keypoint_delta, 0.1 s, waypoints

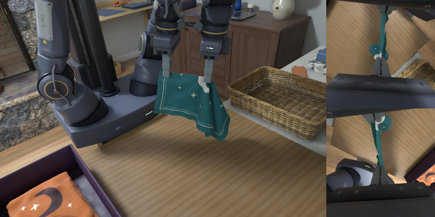R -18 300 639, -11 99 3, -28 0 -96, 2. L 96 313 607, -11 99 2, 28 1 96, 2. Base. Camera 558, -6 55 83, 100 10 0

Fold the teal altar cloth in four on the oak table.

R504477486481499493489499500 L507486505483497502489497492
